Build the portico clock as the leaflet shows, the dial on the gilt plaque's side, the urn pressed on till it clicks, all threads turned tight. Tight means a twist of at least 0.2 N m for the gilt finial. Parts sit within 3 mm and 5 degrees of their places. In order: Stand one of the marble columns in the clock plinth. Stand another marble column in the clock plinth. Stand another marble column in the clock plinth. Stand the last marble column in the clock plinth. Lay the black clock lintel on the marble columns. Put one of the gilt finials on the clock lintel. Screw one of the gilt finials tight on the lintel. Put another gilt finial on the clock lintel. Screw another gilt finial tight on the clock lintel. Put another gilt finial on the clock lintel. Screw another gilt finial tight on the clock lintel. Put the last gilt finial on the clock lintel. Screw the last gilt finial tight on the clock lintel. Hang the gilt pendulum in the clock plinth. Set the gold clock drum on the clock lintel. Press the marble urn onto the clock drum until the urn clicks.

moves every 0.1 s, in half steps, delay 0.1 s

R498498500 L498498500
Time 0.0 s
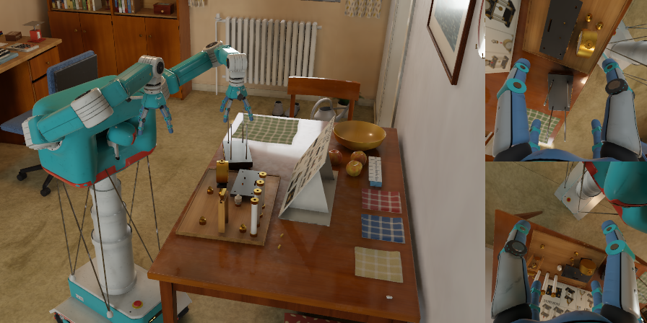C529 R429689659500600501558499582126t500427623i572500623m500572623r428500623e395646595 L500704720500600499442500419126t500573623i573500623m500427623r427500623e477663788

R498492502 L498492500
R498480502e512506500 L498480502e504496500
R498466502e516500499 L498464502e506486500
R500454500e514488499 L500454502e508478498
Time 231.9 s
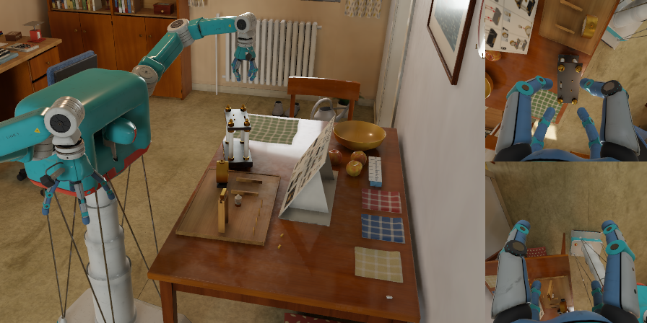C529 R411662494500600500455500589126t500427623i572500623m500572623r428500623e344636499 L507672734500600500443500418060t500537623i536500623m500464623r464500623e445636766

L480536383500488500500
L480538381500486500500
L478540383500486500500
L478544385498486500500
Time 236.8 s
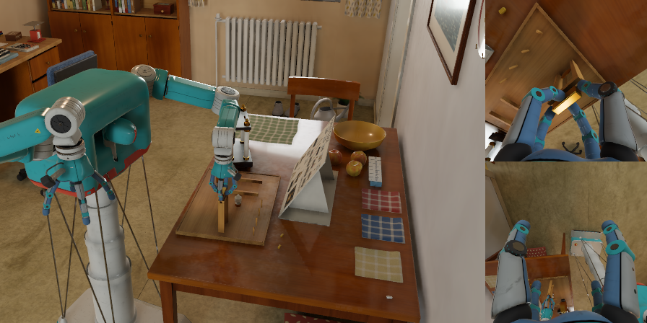C529 R412662494500600500455500589126t500427623i572500623m500572623r428500623e344636499 L490733624500600500481500402043t500528623i512500619m500472622r489500619e490679696

L498440500t500487495i490500495m500518493r510500494
L498442500
L500440500
L498440500
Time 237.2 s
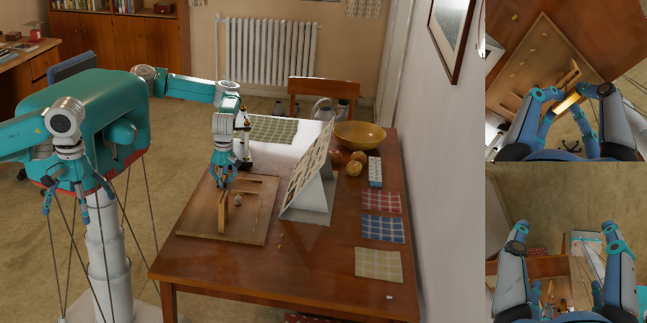C529 R412662494500600500455500589126t500427623i572500623m500572623r428500623e344636499 L490721624500600500481500402043t500528623i512500619m500472622r489500619e491673696

L498442500
L498442500
L498442500
L500442500
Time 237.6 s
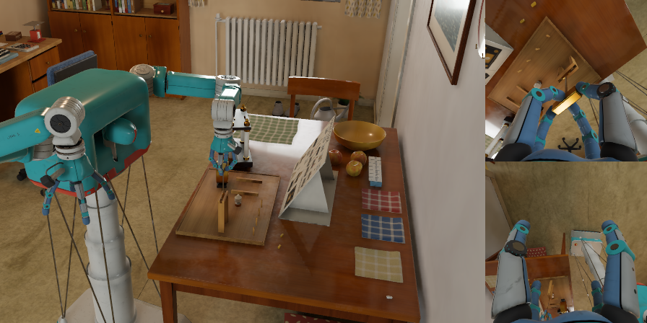C529 R412662494500600500455500589126t500427623i572500623m500572623r428500623e344636499 L490709624500600500481500402043t500528623i512500619m500472622r489500619e492666695

L500444506e502454506
Re500498500 L503446522500498500500e501446522
L506450542500496500500e499462540
L509458570500496500500e498476566
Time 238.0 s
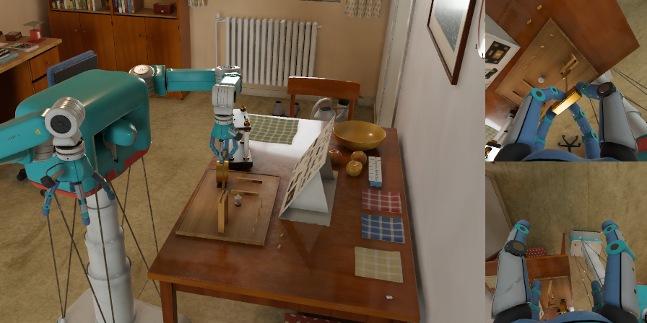C529 R412662493500600500455500589126t500427623i572500623m500572623r428500623e344635499 L491697628500600500482500402043t500528623i512500619m500472622r489500619e492657700

Re500504500 L512472596500494500500e493486590
L516470605500494500500e486484603
L516472607502494500500e478482603
L516468605500494500500e470480601
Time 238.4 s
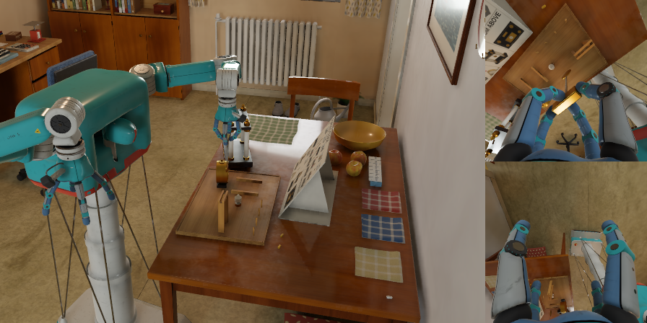C529 R412662494500600500455500589126t500427623i572500623m500572623r428500623e344636499 L494692650500600500486500401043t500528623i512500619m500472622r489500619e488653720

L514470606500494500500
L516472605500494500500
L516474605502494502500
L516474605502494502500
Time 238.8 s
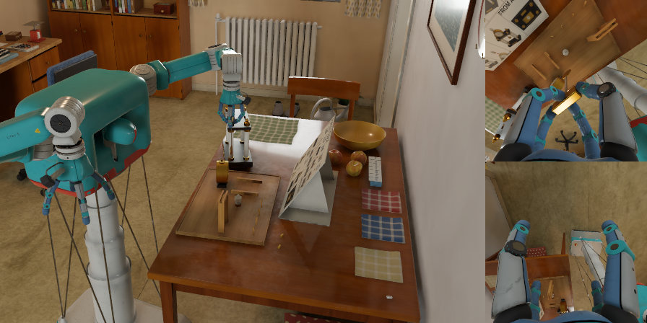C529 R412662494500600500455500589126t500427623i572500623m500572623r428500623e344636499 L497687672500600500491500400043t500528623i512500619m500472622r489500619e479649741

L516474605500494500500i489500494
L516474607500494500500
L516476607500494500500
L516478605500492500500
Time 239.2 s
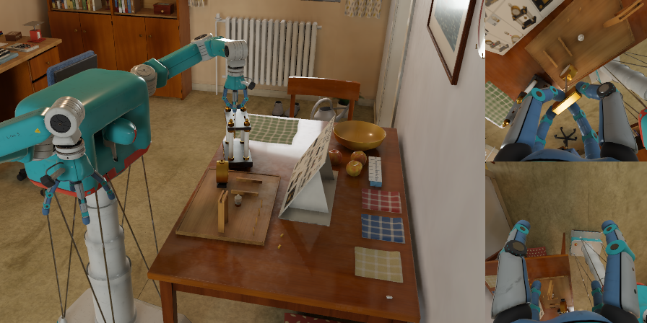C529 R412662494500600500455500589126t500427623i572500623m500572623r428500623e344636499 L500682696500600499495499400043t500528623i511500619m500472622r489500619e464644756

L516480607502492500500
L516482607502494500500
L516482607500494500500
L516484607500494500500
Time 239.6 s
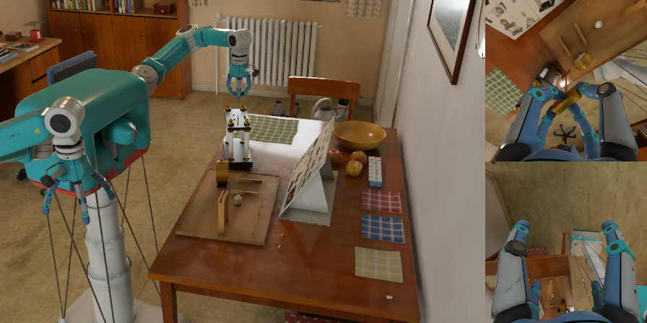C529 R412662494500600500455500589126t500427623i572500623m500572623r428500623e344636499 L503678719500600500501500400043t500528623i511500619m500472622r489500619e449638765

L516484607500494500500
L518484607500494500500
L518486607502492500500
L516488607502492500500
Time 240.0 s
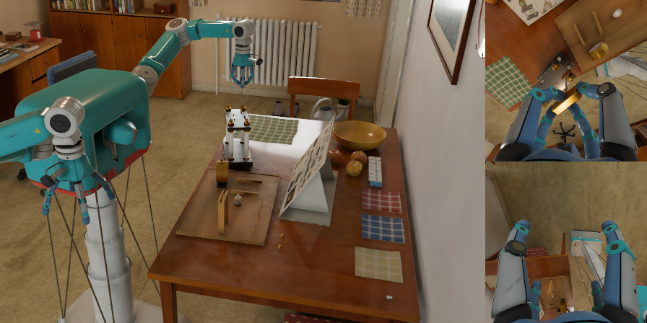C529 R412662494500600500455500589126t500427623i572500623m500572623r428500623e344636499 L507676742500600499506500400043t500528623i511500619m500472622r489500619e440634767

L516496605502494500500
L513526588500496500500
L508554566500496500500
L503560536
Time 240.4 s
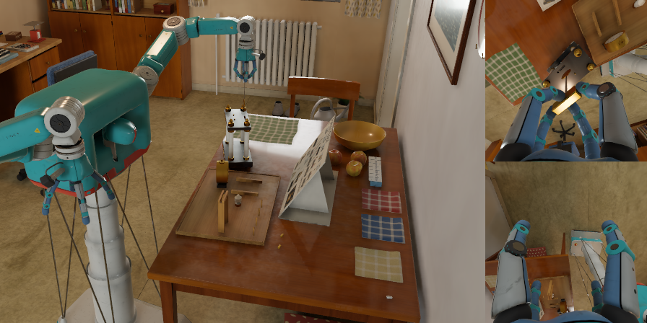C529 R412662494500600500455500589126t500427623i572500623m500572623r428500623e344636499 L510681761499600499509499400043t500528623i511500619m500472622r489500619e438633768

L500548512
L498526500
hold
hold
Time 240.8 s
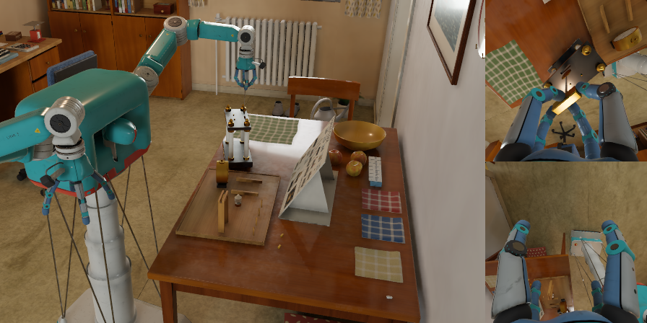C529 R412662494500600500455500589126t500427623i572500623m500572623r428500623e344636499 L510688763500600500510500400043t500528623i511500619m500472622r489500619e438633768

hold
L500500500500500498500
L502504500i489501493m500517494
L500506500
L502508498
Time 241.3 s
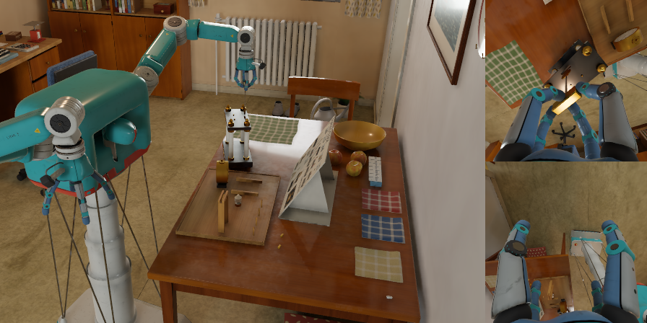C529 R411662494500600500455500589126t500427623i572500623m500572623r428500623e344636499 L510689763500600500510500400043t500528623i511500619m500472622r489500619e438633768

L502508498
L500508500502500500500
L500508500
L500508500
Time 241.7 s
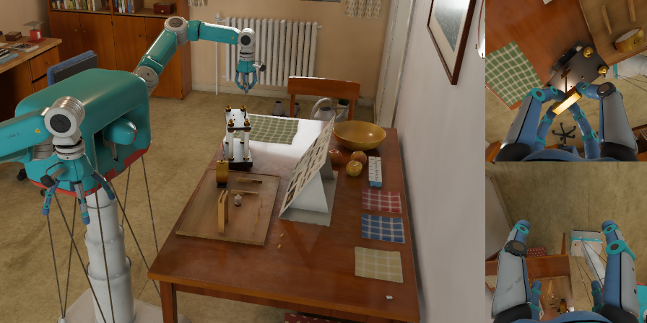C529 R412662494500600500455500589126t500427623i572500623m500572623r428500623e344636499 L511692762500600501510501400043t500528623i511500619m500472622r489500619e438634768

L500510500
L498496500
hold
hold
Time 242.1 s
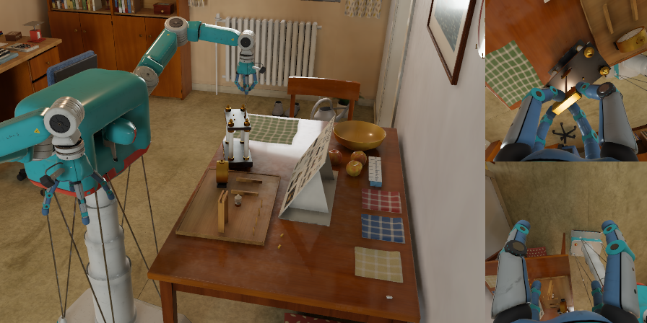C529 R412662494500600500455500589126t500427623i572500623m500572623r428500623e344636499 L511693762500600501510501400043t500528623i511500619m500472622r489500619e438634768

hold
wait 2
L500490500500502498500
L498482500
L498484500
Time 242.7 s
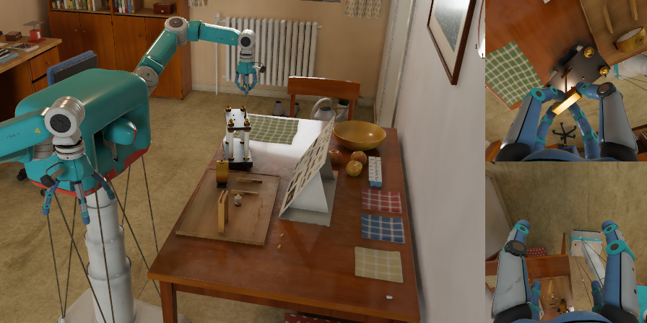C529 R412662494500600500455500589126t500427623i572500623m500572623r428500623e344636499 L511692762501600501509501400043t500528623i511500619m500472623r489500619e438633768

L498492502498500500500
hold
hold
hold
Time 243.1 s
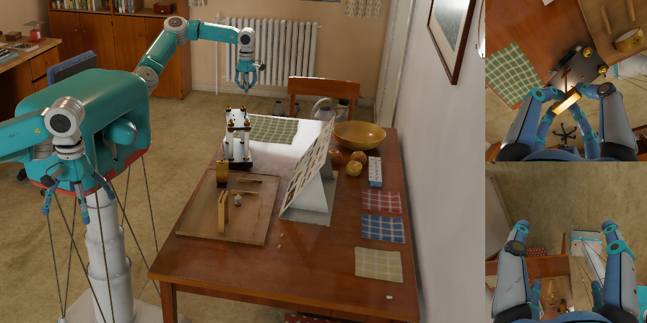C529 R412662494500600500455500589126t500427623i572500623m500572623r428500623e344636499 L511690762501600500509500400043t500528623i511500619m500472623r489500619e438633768

L500502500
L500506500502500502500
L500508500
L498508500500498502500
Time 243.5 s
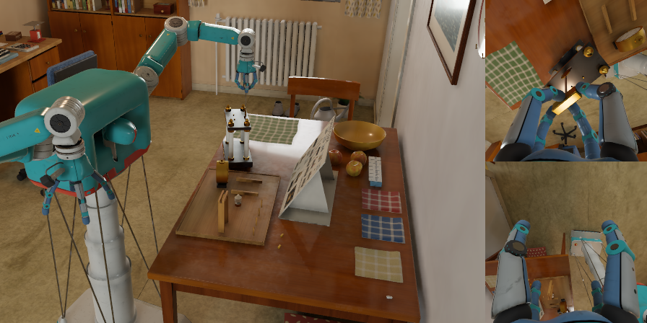C529 R412662494500600500455500589126t500427623i572500623m500572623r428500623e344636499 L511692762500600501509501400043t500528623i511500619m500472623r489500619e438634768

L498510500
L498510500500500502500
L500508500
L500508500
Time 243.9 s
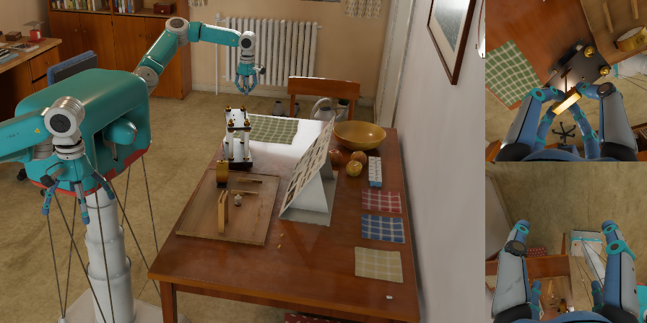C529 R412662494500600500455500589126t500427623i572500623m500572623r428500623e344636499 L511695762499600501509501400043t500528623i511500619m500472623r489500619e439634768

L498504500
hold
hold
hold
L500510500
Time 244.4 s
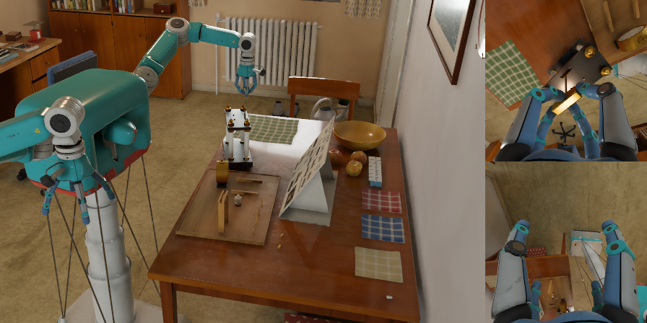C529 R412662494500600500455500589126t500427623i572500623m500572623r428500623e344636499 L511696762499600501509501400043t500528623i511500619m500472623r489500619e439635768

L500522500
L500530500498500498500
L498530502
L498538502
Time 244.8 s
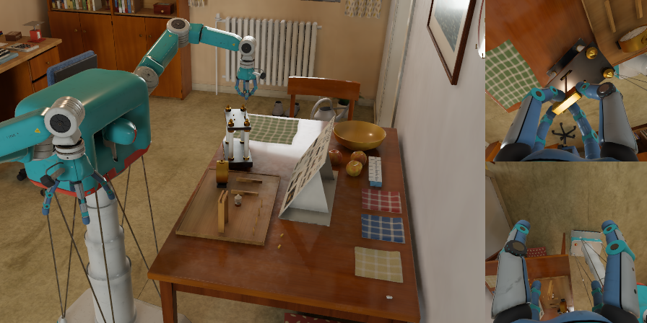C529 R412662494500600500455500589126t500427623i572500623m500572623r428500623e344636499 L511701762499600500510500400043t500528623i511500619m500472623r489500619e440635768

L498550500
L498562500
L500564500
L498554500
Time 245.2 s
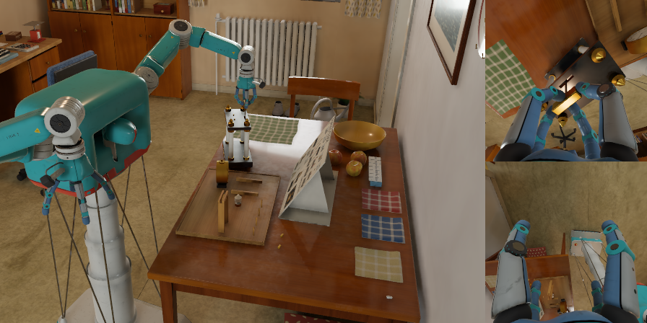C529 R412662494500600500455500589126t500427623i572500623m500572623r428500623e344636499 L511713762499600500509500400043t500528623i511500619m500472623r489500619e442638768

L498538500
L498520500
hold
hold
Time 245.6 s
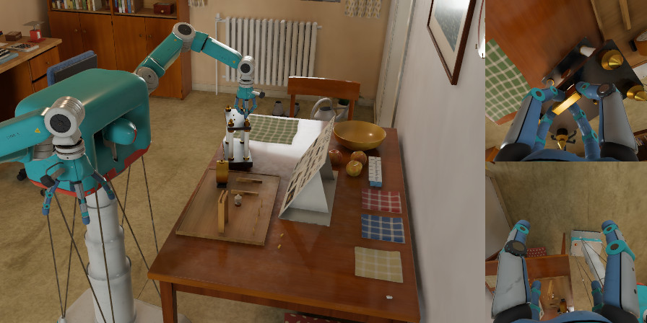C529 R412662494500600500455500589126t500427623i572500623m500572623r428500623e344636499 L511721762500600500509500400043t500528623i511500619m500472623r489500619e444640768

hold
L500498500
L500502500
L498508500
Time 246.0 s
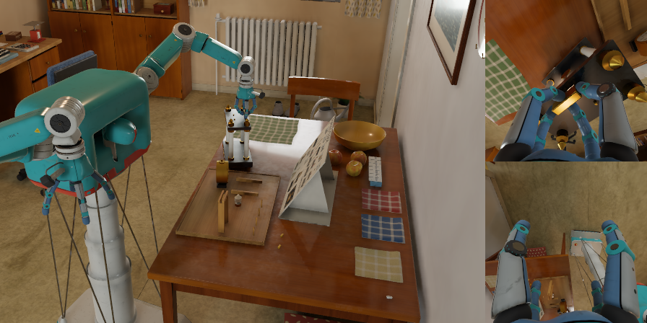C529 R412662494500600500455500589126t500427623i572500623m500572623r428500623e344636499 L511721762500600500509500400043t500528623i511500619m500472623r489500619e444640768

L498510500
L498508500
L498508500
L500508500
